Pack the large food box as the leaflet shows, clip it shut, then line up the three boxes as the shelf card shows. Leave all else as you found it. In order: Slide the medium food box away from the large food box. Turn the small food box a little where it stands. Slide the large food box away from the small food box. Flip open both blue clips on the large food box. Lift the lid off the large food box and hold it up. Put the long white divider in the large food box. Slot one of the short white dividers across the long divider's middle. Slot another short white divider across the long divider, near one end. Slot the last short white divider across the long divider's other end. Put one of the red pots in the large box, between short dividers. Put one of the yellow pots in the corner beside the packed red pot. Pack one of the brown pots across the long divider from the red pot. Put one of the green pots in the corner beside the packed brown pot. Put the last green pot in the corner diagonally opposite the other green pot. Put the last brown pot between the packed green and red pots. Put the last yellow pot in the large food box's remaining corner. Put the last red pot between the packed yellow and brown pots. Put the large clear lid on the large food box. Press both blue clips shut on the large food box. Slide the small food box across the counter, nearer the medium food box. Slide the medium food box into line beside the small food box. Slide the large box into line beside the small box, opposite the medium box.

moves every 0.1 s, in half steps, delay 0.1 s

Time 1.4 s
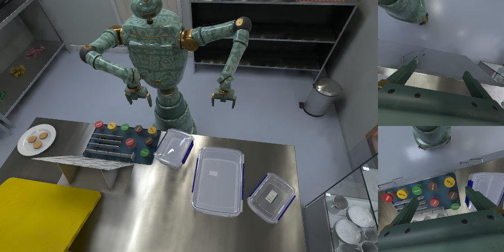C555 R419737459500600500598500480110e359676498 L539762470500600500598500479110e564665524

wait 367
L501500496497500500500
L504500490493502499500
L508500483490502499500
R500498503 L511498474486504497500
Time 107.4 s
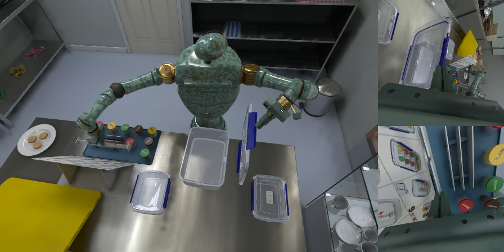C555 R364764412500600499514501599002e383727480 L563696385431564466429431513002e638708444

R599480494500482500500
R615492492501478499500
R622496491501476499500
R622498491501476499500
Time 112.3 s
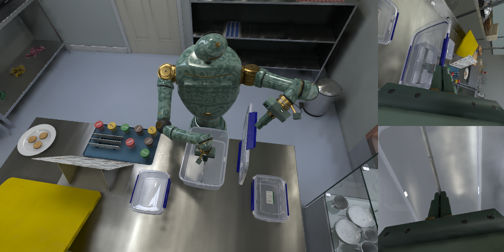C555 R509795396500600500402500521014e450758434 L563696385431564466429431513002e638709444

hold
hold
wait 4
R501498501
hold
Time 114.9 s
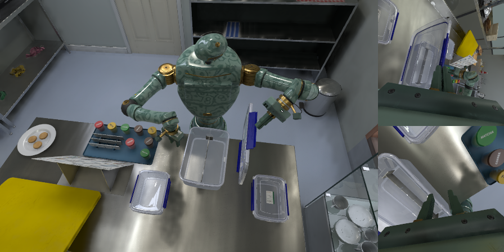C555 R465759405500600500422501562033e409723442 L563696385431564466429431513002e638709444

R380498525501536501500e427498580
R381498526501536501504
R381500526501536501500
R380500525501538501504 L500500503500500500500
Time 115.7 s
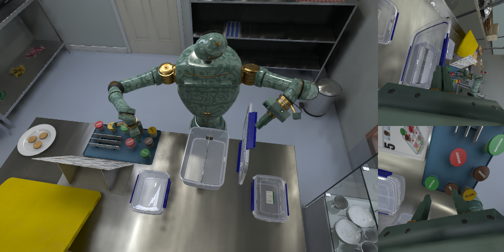C555 R412759416500600500467500594049e384722478 L563696385431564465429431514002e638708444

R384500523501534501500
R383500525500536500504
R384500523499536501500
R387502523500534503503
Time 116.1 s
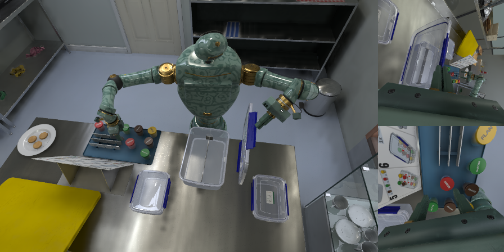C555 R386759422501600500494500600057e380721491 L563696385431564465429431514002e638708444

R391514522500530503500
R400530522499526501500
R415556517500516500500
R434574513500508503500
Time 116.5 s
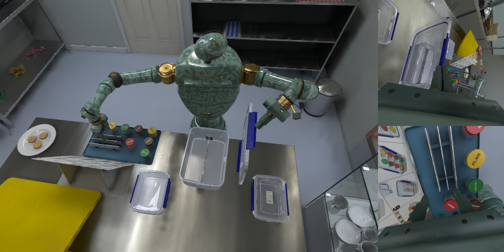C555 R364764427501600500516500599060e380721496 L563696385431564465429431514002e638708444

R465552507
R492516503
hold
hold
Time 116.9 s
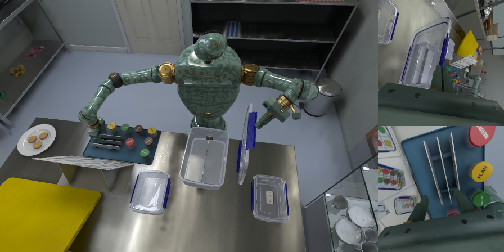C555 R357773429500600500518500598060e380722497 L563696385431564465429431513002e638708444

hold
L500498500
R501500499
hold
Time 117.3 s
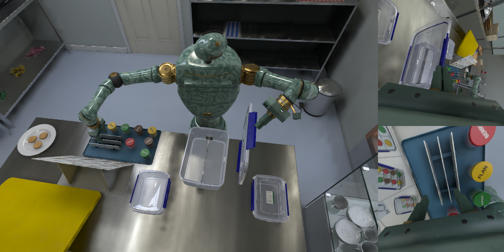C555 R357773428499600500518500598060e380722497 L563696385431564465429431513002e638708444

hold
hold
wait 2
R499534493500498500472
R496568484500498497460
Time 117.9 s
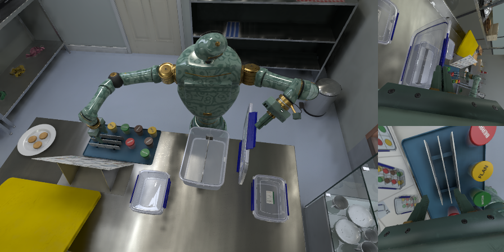C555 R357774428499600500517500598060e380722497 L563696385431564465429431514002e638708444

R496574484500500497467
R499564490500500500500
R501554496
R500542500
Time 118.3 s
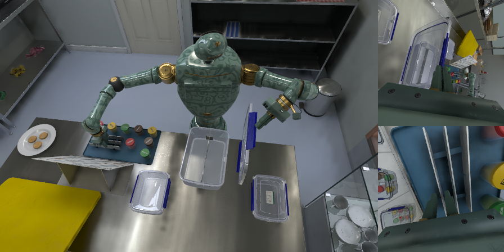C555 R356790425501600501517499599018e380726493 L563696385431564466429431513002e638708444

R500526500
R500510500499500501482
hold
hold
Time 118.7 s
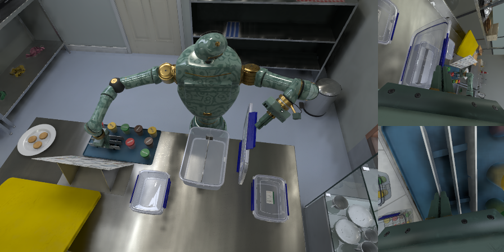C555 R356794425500600500517500599002e381728492 L563696385431564465429431513002e638708444

hold
hold
hold
R499446501
R501392501
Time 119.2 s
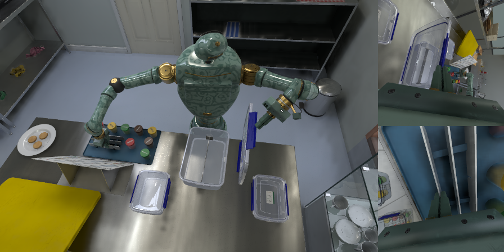C555 R356793425500600500517499599002e381728492 L563696385431564465429431513002e638708444

R504374501
R508380500
R530404496501500499500
R558434490
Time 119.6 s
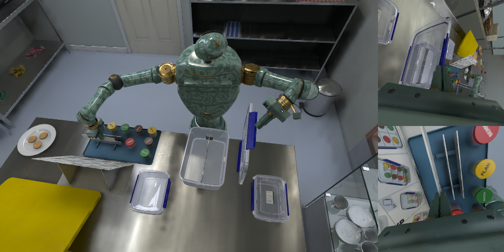C555 R358767425500600500517500599002e380723493 L563696385431564465429431513002e638708444

R589464484
R613486482
R623498481
R626502478500502497500
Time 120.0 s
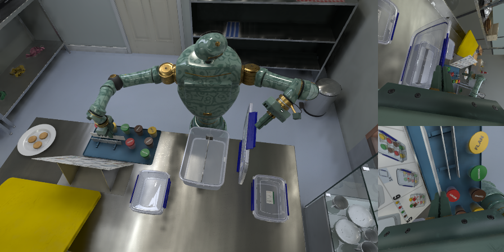C555 R379761421499600500517500599002e380722492 L563696385431564465429431513002e638708444

R626502478e508498460
R629500478e511496452
R627498480
R627500480
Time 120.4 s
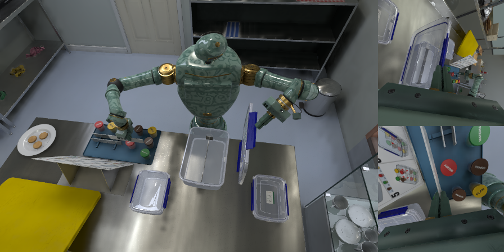C555 R406761415500600500518500598002e382722483 L563696385431564466429431513002e638709444

R626500481
R624500480
R626500478501502499500
R627500480
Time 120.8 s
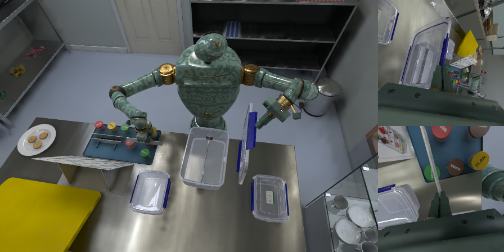C555 R433762410500600500518500598002e388722467 L563696385431564465429431514002e638709444

R626502481
R626500481499500499500
R623500481
R624500480499502499500
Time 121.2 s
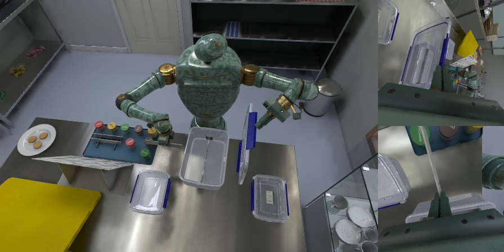C555 R461762405500600501519499598002e402719449 L563696385431564465429431513002e638709444

R623500478e592500436
R624500480
R626500481
R627500480
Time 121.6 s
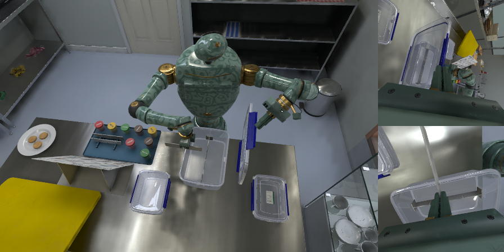C555 R488763400500600501520499598002e422718434 L563696385431564465429431513002e638709444

R624500480
R614500481e612504478
R571500488497502497500
R523500497
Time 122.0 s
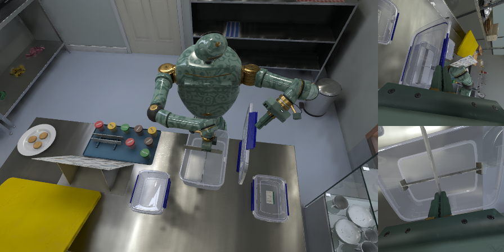C555 R514763395500600501520499598002e448717426 L563696385431564465429431513002e638708444

R500500500499500499500
hold
hold
hold
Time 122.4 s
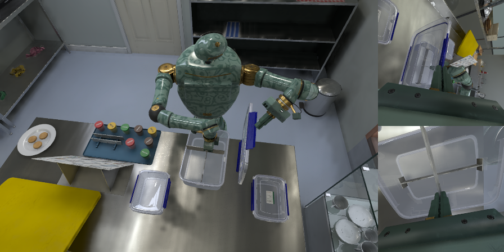C555 R515763395500600500520500598002e450717426 L563696385431564465429431513002e638708444

R499504501
R499534501
R497566500
R499580499
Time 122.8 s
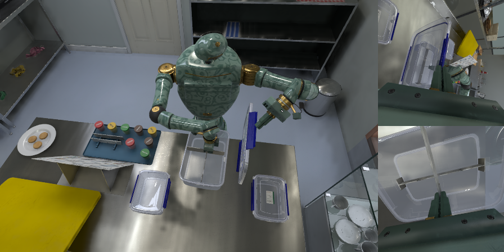C555 R515769395500600500520500598002e450720426 L563696385431564465429431514002e638708444

R500578500
R500560503
R500542503
R499530501
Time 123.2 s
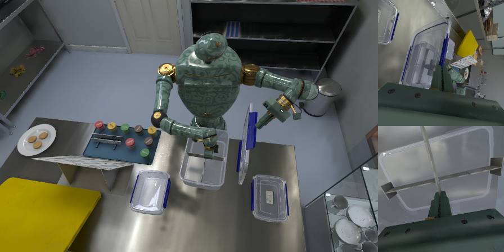C555 R515784395500600500520500598002e450731426 L563696385431564465429431513002e638708444

R499526501
R499524501
R500522500
R500522500
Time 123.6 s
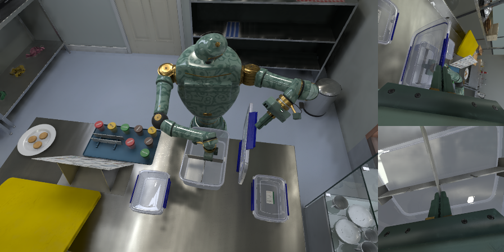C555 R514790394500600500520500598002e450735427 L563696385431564465429431513002e638708444

R499522501
R499514501
R499506501499500501514
R500502500
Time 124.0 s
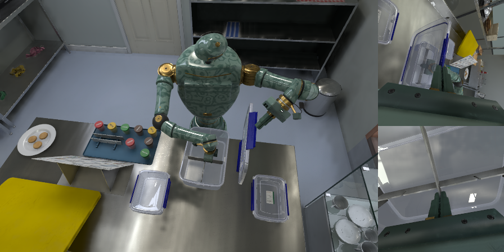C555 R514794394500600500520500598002e450738427 L563696385431564465429431513002e638708444

hold
hold
R500498503
hold
hold
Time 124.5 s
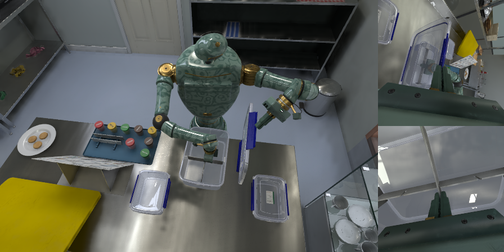C555 R515794395500600500520500598004e450738427 L563696385431564465429431513002e638708444

hold
hold
hold
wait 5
R499444501
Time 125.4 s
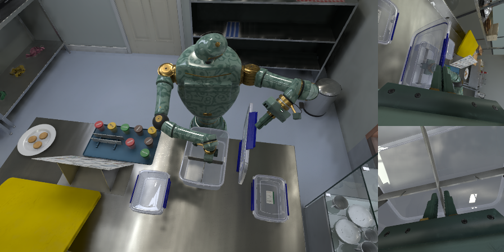C555 R515794395500600500520500598016e450738427 L563696385431564465429431513002e638708444

R499392501
R500376503
R496382504503500500503e499424496
R475400509e479438502
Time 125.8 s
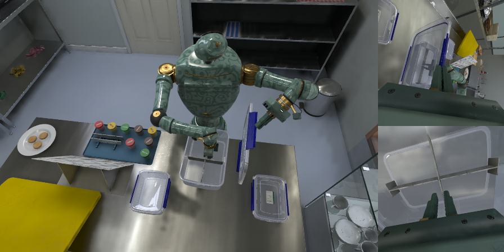C555 R514776395500600499520501598016e449726426 L563696385431564465429431514002e638708444

R451424513500500500503
R419456522
R394480527501500501504
R383494530
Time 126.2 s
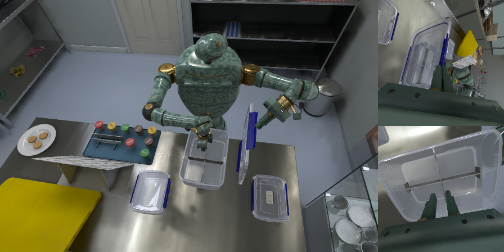C555 R504760397500600499520501598022e439715428 L563696385431564466429431514002e638709444

R380498530501498501504
R379498532e396512554
R379498532501498501504
R379500532
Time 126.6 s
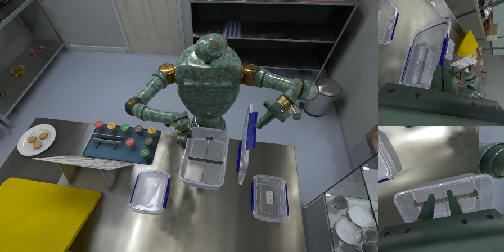C555 R478759404500600499519501598030e415716438 L563696385431564466429431514002e638708444

R379500532501500501503
R379500532
R377500533501498501504
R380500533
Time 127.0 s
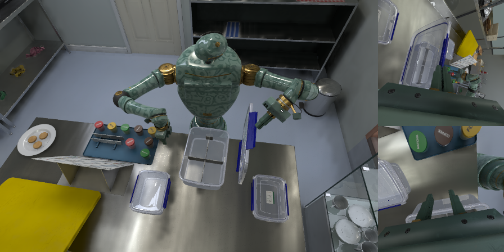C555 R452759411500600499519501598037e396718456 L563696385431564466429431514002e638708444

R379500532501500501504
R379500532501500501500
R377500533501498501504
R379498532
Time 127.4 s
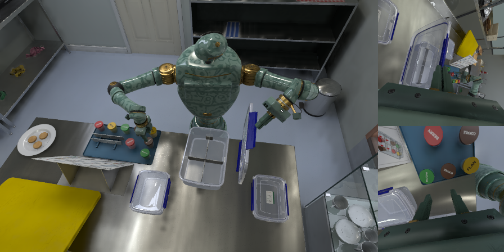C555 R425759418501600500518500598045e384720476 L563696385431564466429431514002e638708444

R379498532500500503504
R379500532
R379500532501500501504
R379500532
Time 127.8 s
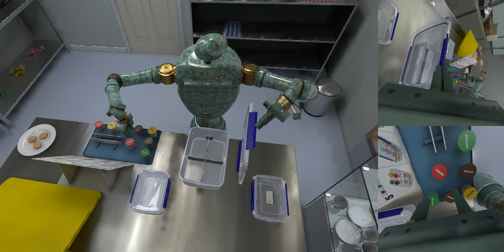C555 R399759425500600500518500598053e380720493 L563696385431564465429431514002e638708444

R381502532499498501503
R386512530
R397528527
R414556522
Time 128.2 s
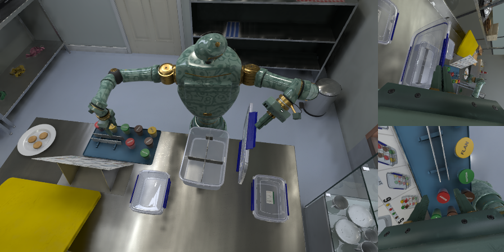C555 R373760432501600500517500599060e379720503 L563696385431564465429431514002e638708444

R432576517
R460554512500500503500
R487518504
R499500501
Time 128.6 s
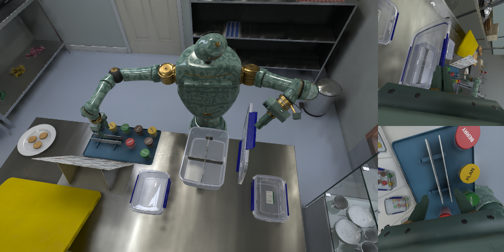C555 R358773436501600500517500599060e379720505 L563696385431564465429431513002e638708444

hold
hold
hold
R500536494500500500473
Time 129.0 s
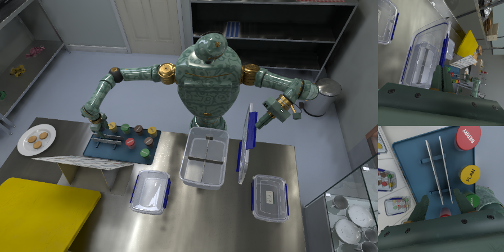C555 R358773436500600500517500599060e379720506 L563696385431564465429431514002e638708444

R501570487500500500460
R500574489500500500473
R499566493
R500554497
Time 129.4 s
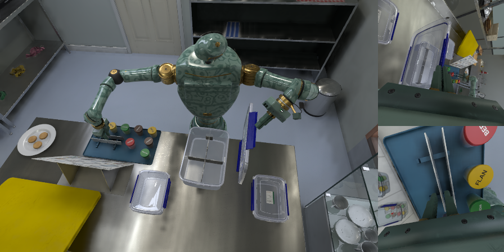C555 R358785434500600501517499599018e379722503 L563696385431564466429431513002e638708444

R501542499
R500524500
R500510500499500501482
hold
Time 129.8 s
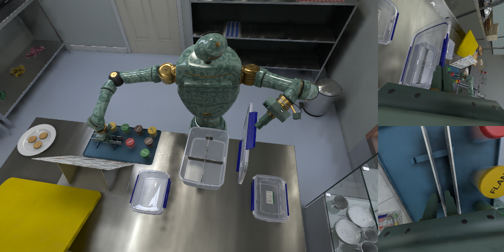C555 R358794434500600500517500599018e379724501 L563696385431564465429431513002e638708444

R501500501
hold
hold
hold
